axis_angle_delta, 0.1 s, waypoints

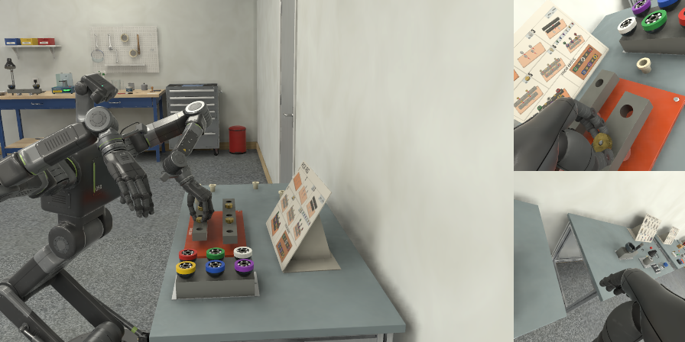R 474 -431 321, 0 0 -100, 88 -47 0, 96, tips 15 -12 123, 21 106 124, 4 106 125, -13 107 122, -28 104 102. L 420 83 92, 0 0 -100, -99 10 0, 20, tips 17 -29 124, 25 -63 126, 7 -65 126, -10 -40 59, -21 -41 54. Base. Camera 1073 -1406 706, -27 93 -26, 96 28 -1

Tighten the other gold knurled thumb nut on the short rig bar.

right position: 0.0 -0.1 -0.1; rotation: -0.54 -0.31 0.78 0.8
left position: 0.0 0.0 0.0; rotation: -0.01 0.00 -1.00 39.3; gripper: 0.5; thumb: 0.1 -3.1 -1.3; index: -0.3 1.5 -0.5; middle: -0.1 1.6 -0.7; ring: 0.0 -0.1 -0.3; little: 0.0 0.0 -0.2
base: 0.0 0.0 0.0
